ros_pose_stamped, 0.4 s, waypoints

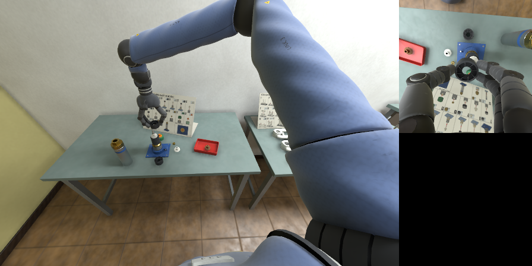R 790 51 251, -1 0 -100, 23 97 0, 43, tips 0 -33 176, 15 33 178, -15 33 178. Base. Head -16 41. Camera 138 -26 705, 72 -21 -66, -28 -96 0
pose: {position: {x: 0.7897, y: 0.0510, z: 0.2510}, orientation: {x: -0.117, y: -0.993, z: 0.002, w: 0.004}}
gripper: {position: 0.0431}
thumb: {thumb_x: 0.0000, thumb_y: -0.0326, thumb_z: 0.1762}
index: {index_x: 0.0152, index_y: 0.0328, index_z: 0.1779}
middle: {middle_x: -0.0152, middle_y: 0.0331, middle_z: 0.1782}
base: {forward: 0.0000, left: 0.0000, turn_left: 0.000}
head: {pan: -0.281, tilt: 0.716}

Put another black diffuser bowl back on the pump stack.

pose: {position: {x: 0.8074, y: 0.0741, z: 0.2216}, orientation: {x: -0.117, y: -0.993, z: 0.002, w: 0.003}}
gripper: {position: 0.0283}
thumb: {thumb_x: 0.0000, thumb_y: -0.0212, thumb_z: 0.1731}
index: {index_x: 0.0152, index_y: 0.0245, index_z: 0.1757}
middle: {middle_x: -0.0152, middle_y: 0.0235, middle_z: 0.1756}
head: {pan: -0.278, tilt: 0.717}
